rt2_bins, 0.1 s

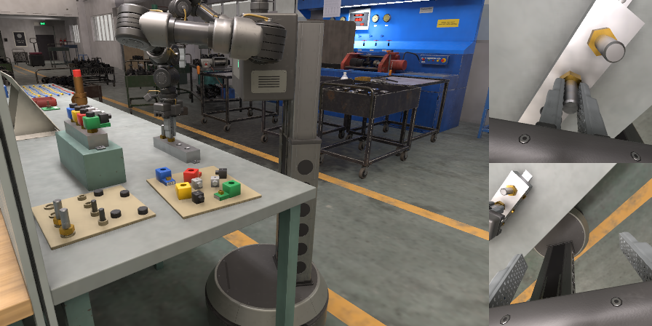R 334 -194 1163, 0 0 -100, 0 -100 0, 110. L 386 4 920, 0 0 -100, -61 -79 0, 16. Base. Camera 269 1306 1253, -12 -94 -33, -99 13 0

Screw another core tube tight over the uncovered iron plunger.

0 128 128 128 128 128 128 0 128 128 128 128 128 87 255 128 128 128
